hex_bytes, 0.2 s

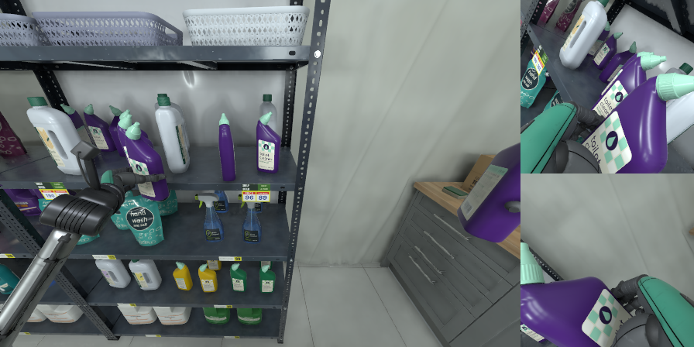R 395 152 233, -79 25 56, 58 0 81, 80, tips 14 -2 126, 20 93 126, 3 93 126, -13 94 122, -27 92 108. L -316 226 433, 36 27 90, 93 0 -37, 80, tips 15 -1 125, 21 -96 127, 3 -95 126, -13 -94 121, -28 -95 107. Base. Camera 299, 0 46 89, 100 0 0

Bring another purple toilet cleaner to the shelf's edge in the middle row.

8008008008008008005318008008008008008008008008008008008008008008008E18FF98793D8177A452F800800800800800800800800800800800800800800800800800800
